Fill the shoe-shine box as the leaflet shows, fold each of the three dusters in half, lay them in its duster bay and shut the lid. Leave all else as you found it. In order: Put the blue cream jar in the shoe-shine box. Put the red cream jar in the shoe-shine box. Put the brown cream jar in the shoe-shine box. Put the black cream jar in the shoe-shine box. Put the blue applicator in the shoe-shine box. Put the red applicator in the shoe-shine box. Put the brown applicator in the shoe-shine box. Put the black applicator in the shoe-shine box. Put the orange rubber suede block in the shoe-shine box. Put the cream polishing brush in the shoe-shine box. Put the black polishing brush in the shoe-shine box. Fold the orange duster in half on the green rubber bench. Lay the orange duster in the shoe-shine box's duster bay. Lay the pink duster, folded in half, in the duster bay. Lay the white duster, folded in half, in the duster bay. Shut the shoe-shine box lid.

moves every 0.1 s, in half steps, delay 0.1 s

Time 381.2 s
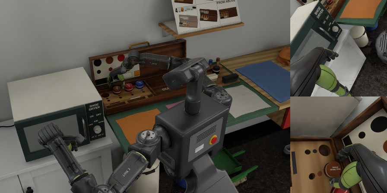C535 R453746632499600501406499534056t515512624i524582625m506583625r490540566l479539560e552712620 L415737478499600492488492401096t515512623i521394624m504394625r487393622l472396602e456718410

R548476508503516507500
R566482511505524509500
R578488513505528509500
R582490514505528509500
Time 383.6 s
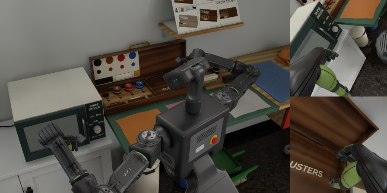C535 R554740658496598518478481596057t515511624i524582625m506583625r490540566l479539560e632717608 L416736478499600492488492401096t515512623i521394624m504394625r487393622l472396602e456718410

R576502544497522499500
R575502546497524499500
R575502546499524498500
R577502546499524498500
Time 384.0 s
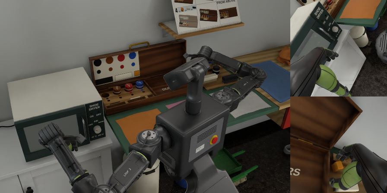C535 R571740667499598517495483598057t515511624i524582625m506583625r490540566l479539560e638719602 L416736478499600492488492401096t515512623i521394624m504394625r487393622l472396602e456718410

R577502546500524500500
R575502546498524501500
R575502546497524499500
R575500546499524498500
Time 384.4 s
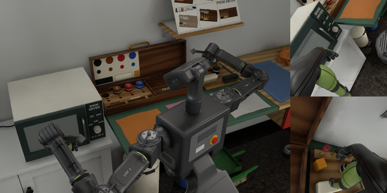C535 R588741677501599516512484598057t515511624i524582625m506583625r490540566l479539560e641719599 L416736478499600492488492401096t515512623i521394624m504394625r487393622l472396602e456718410

R575500546499524498500
R571504546498522501500
R558512540496518500500
R543518535492512501500
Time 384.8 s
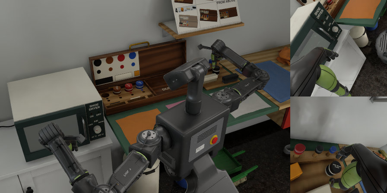C535 R604742686504599514528486595057t515511624i524582625m506583625r490540566l479539560e641719599 L416736478499600492488492401096t515512623i521394624m504394625r487393622l472396602e456718410

R525526527488506502500
R511530517487502505500
R504530509489500504500
R502526506491498504500
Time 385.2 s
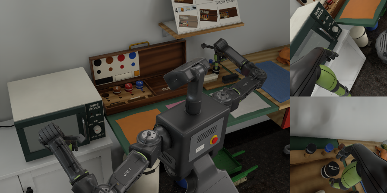C535 R609748691501600505532495595057t515511624i524582625m506583625r490540566l479539560e639719602 L416736478499600492488492401096t515512623i521394624m504394625r487393622l472396602e456718410

R499518503493498503500
R498512501
R498506501498500501500
hold
